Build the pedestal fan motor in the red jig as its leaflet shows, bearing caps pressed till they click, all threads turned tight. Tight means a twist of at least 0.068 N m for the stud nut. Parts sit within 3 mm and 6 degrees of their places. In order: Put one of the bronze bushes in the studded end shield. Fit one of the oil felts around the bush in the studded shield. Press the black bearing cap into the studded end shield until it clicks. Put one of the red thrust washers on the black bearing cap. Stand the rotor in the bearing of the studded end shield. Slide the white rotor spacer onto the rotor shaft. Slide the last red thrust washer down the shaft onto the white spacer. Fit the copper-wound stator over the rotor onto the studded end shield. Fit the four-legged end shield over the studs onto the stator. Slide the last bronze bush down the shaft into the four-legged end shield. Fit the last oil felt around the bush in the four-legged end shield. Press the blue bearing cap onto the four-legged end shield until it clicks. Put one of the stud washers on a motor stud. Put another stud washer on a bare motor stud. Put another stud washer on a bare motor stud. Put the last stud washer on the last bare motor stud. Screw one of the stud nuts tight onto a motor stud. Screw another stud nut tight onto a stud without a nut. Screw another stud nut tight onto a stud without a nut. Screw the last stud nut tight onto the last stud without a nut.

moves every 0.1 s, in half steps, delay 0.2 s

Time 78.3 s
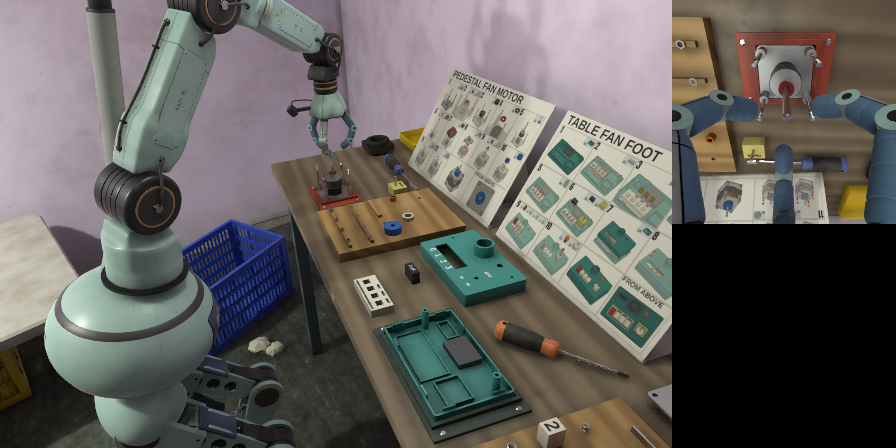C530 R484621562499600500524500597060t500465639i534520642m466520642e436522500

R543484422500504500500
R545490419500506500500i505503500
R547490417498506500500t500498500
R545492417498504500500
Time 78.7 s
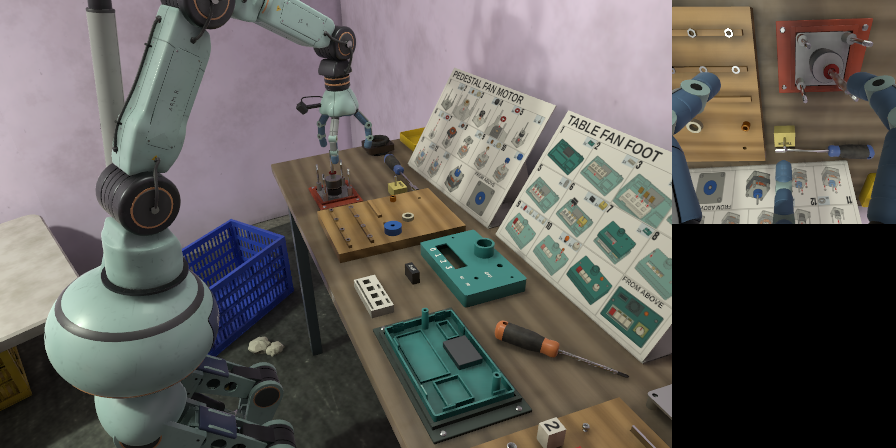C530 R493617547498600501527499596116t500434646i558533647m442533646e436519493

R545494417500504498500
R545496417500506498500
R547496417498506500500
R547498419498506500500
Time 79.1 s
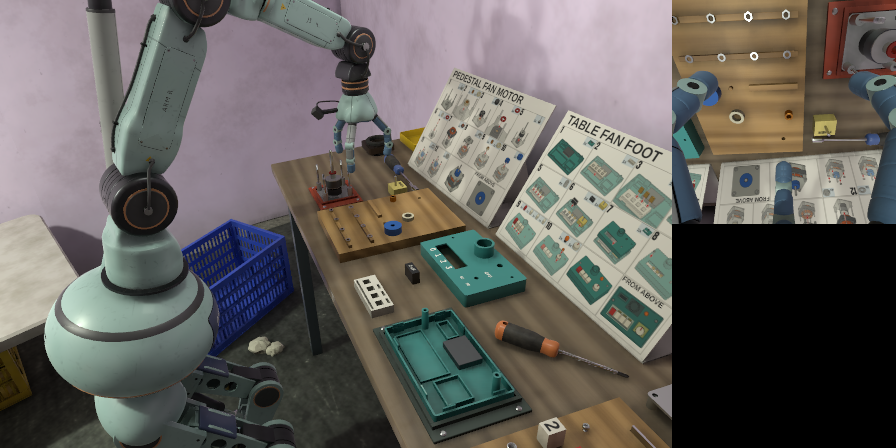C530 R503615528499600502531499595119t500432647i558533646m442533646e436517486

R547498419
R545498419498504498500
R545498419498506500500
R545500417498506500500
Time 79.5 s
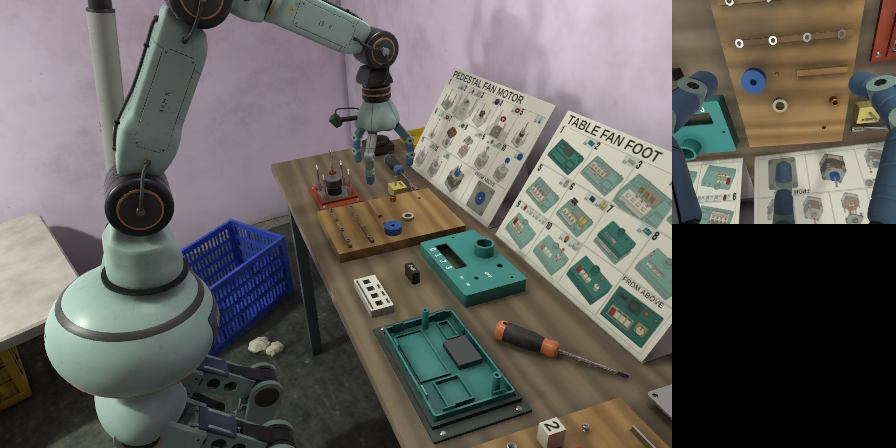C530 R513614510499600501534499594119t500432647i558533646m442533646e439517481

R547502417500506498500
R545500419500506498500
R547500419
R547502417498504500500
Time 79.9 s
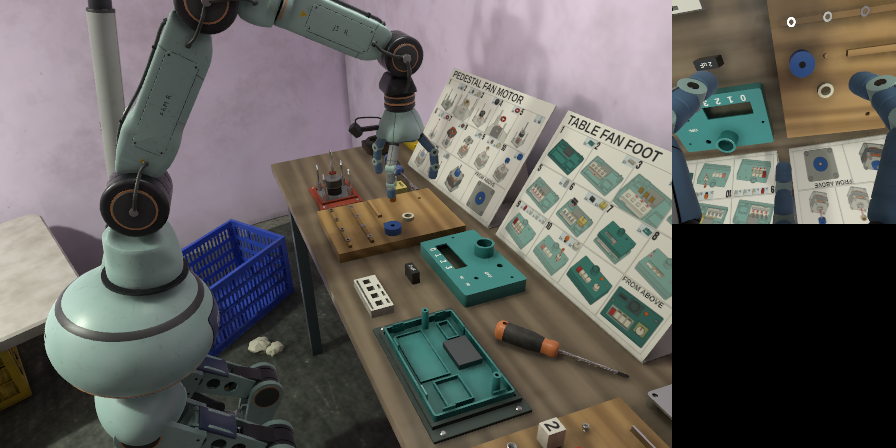C530 R524614489499600502539499592119t500432647i558533646m442533646e445520475

R547504417498506500500
R545502417498506498500
R545502419500506498500
R547504419500506498500
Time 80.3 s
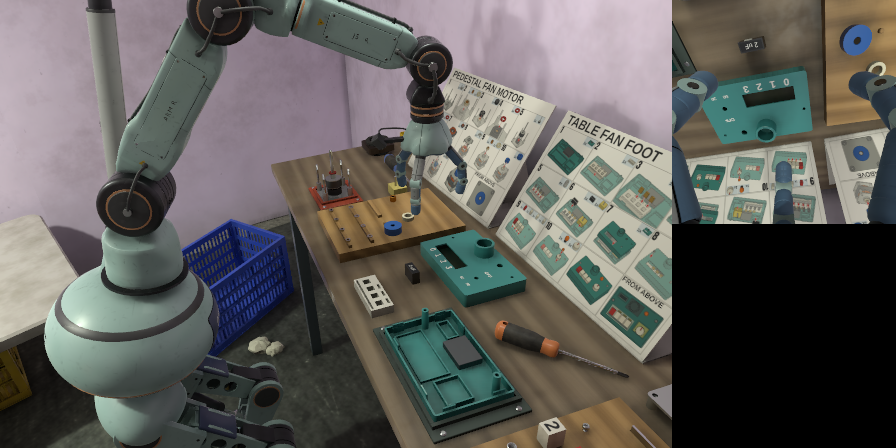C530 R534615471499600501542499591119t500432647i558533646m442533646e452524470

R545506421498506500500
R541506426498504500500
R535506436500504498500
R525506454
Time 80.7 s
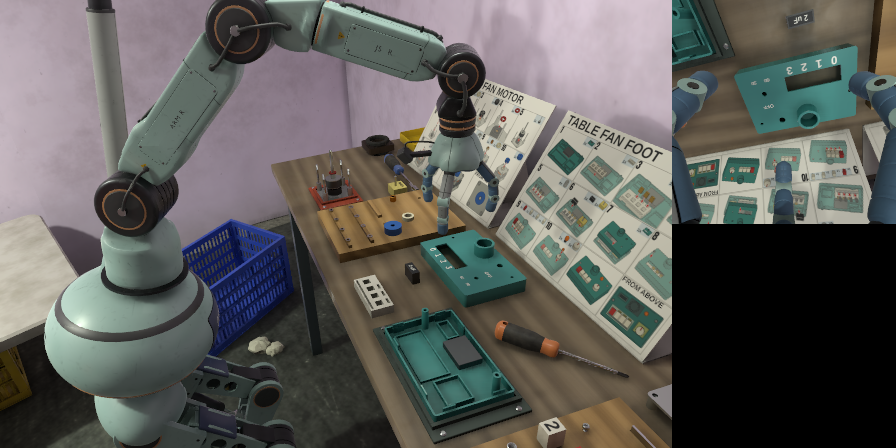C530 R543615455499600501546499589119t500432647i558533646m442533646e459530465

R516506472
R508504486
hold
hold
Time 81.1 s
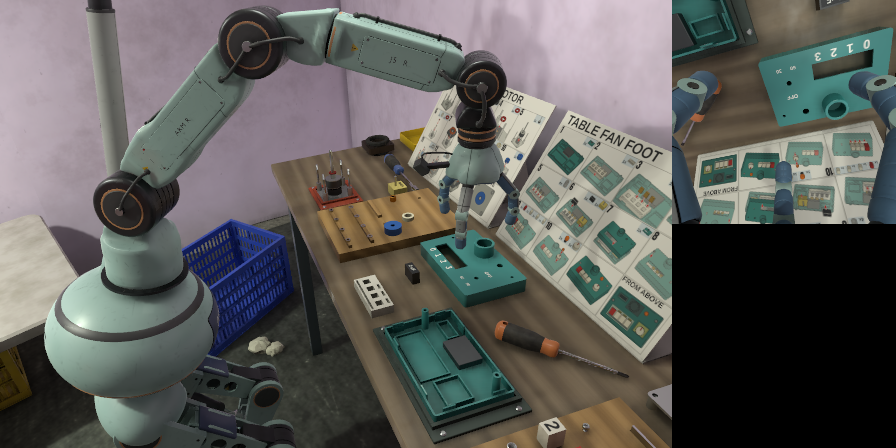C530 R548617446500600501547499588119t500432647i558533646m442533646e464535460

hold
hold
hold
B501498500
B502495500
